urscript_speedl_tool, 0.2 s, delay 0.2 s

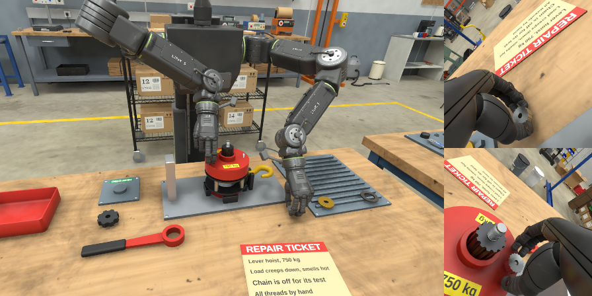R -16 372 622, 0 100 0, 4 0 -100, 36, tips 11 15 104, 20 63 105, 5 63 105, -8 34 51, -18 34 46. L 218 494 552, 0 100 0, -24 0 97, 18, tips 12 -23 104, 20 -52 106, 5 -54 105, -8 -34 54, -18 -33 49. Base. Camera 508, 2 49 87, 100 -4 0

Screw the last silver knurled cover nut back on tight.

speedl(in_tool([0.000, 0.001, -0.022, 0.01, 0.00, -0.04]), a=5) # right
rq_move(140) # right
set_thumb([0.000, 0.000, 0.000]) # right
set_index([0.000, 0.000, 0.000]) # right
set_middle([0.000, 0.000, 0.000]) # right
set_ring([-0.001, -0.005, 0.008]) # right
set_little([0.005, -0.003, -0.003]) # right
speedl(in_tool([0.000, -0.001, -0.035, 0.00, 0.00, 0.00]), a=5) # left
rq_move(247) # left
set_thumb([0.000, 0.000, 0.000]) # left
set_index([0.000, 0.000, 0.000]) # left
set_middle([0.000, 0.000, 0.000]) # left
set_ring([0.000, 0.000, -0.007]) # left
set_little([-0.002, 0.000, -0.005]) # left
set_base([0.000, 0.000, 0.00])
